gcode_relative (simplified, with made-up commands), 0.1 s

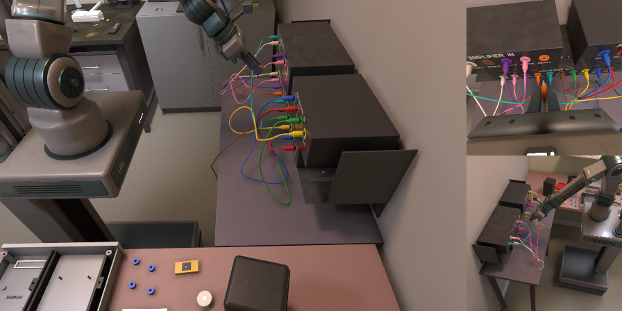R 517 214 1030, 64 1 -77, 2 -100 0, 11. Base. Camera 476 -540 1427, -4 71 -70, 100 1 -4

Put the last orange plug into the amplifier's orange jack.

G91 G1 X12.8 Y-0.9 Z-1.7 A0.0 B0.0 C0.0 S0.0
